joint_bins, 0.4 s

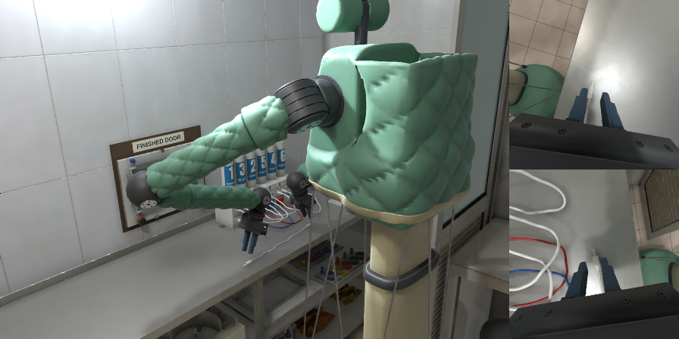R joints 60 42 -109 120 -136 94 -9, 483 -201 65, 7 -40 -91, -99 -16 0, 24. L joints 56 43 -108 123 -132 97 10, 420 200 65, -6 40 -91, 99 15 0, 24. Torso joints 924. Base. Camera -763 1078 880, 75 -59 -31, -63 -78 -4

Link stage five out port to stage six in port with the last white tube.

120 123 124 114 120 118 126 55 121 123 124 114 122 118 129 55 129 128 128 128
